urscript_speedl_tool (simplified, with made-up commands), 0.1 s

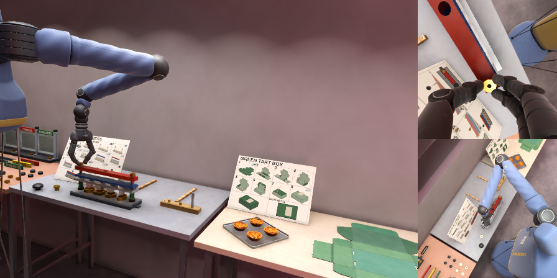R -648 438 1568, 0 100 0, -82 0 -57, 14, tips 0 -18 176, 15 18 178, -15 19 178. Base. Camera 1419, 1 17 99, 100 -7 0

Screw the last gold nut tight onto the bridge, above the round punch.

speedl(in_tool([0.006, -0.002, 0.001, 0.01, 0.00, 1.81]), a=5)
rq_move(255)
set_thumb([0.000, 0.000, 0.000])
set_index([0.000, 0.000, 0.000])
set_middle([0.000, 0.000, 0.000])
set_base([0.000, 0.000, 0.00])
